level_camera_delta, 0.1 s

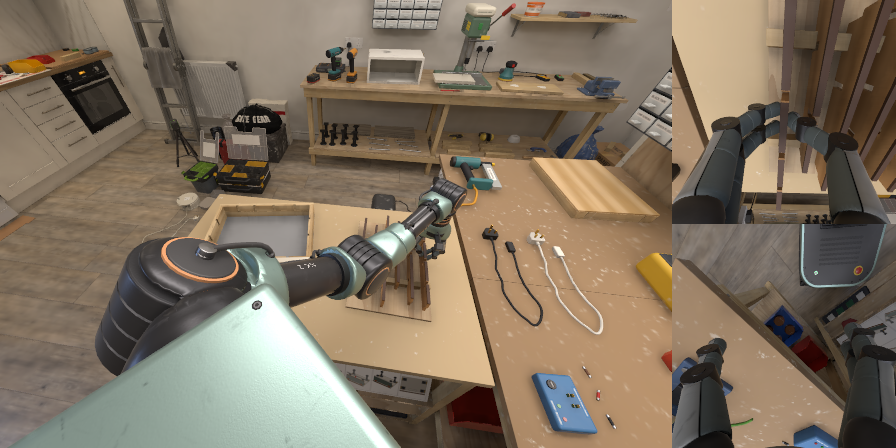R 312 660 -160, 6 100 -5, -66 7 75, 126, tips 0 -75 146, 12 74 147, -12 74 147. L 282 639 501, 1 100 0, -98 1 18, 2, tips 0 10 145, 12 -9 146, -12 -9 146. Base. Head 49 45. Camera 721, 0 71 70, 100 0 0

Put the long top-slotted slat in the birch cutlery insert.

R500500500 L498460502500500500498t500480489i500516493m500517492 B500500500
